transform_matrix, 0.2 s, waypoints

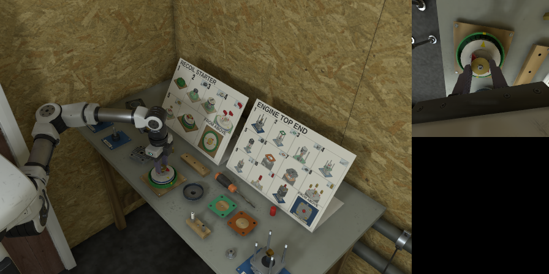R 717 -86 909, 0 -1 -100, 99 17 0, 35. Base. Camera 26 -820 1886, 61 46 -64, 60 -80 0
matrix: -0.171 0.985 -0.001 0.717 0.985 0.171 -0.007 -0.086 -0.006 -0.002 -1.000 0.909; gripper: 0.035
base: 0.000 0.000 0.000

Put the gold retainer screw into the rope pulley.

matrix: 0.253 0.967 -0.003 0.717 0.967 -0.253 -0.005 -0.086 -0.006 -0.001 -1.000 0.904; gripper: 0.000
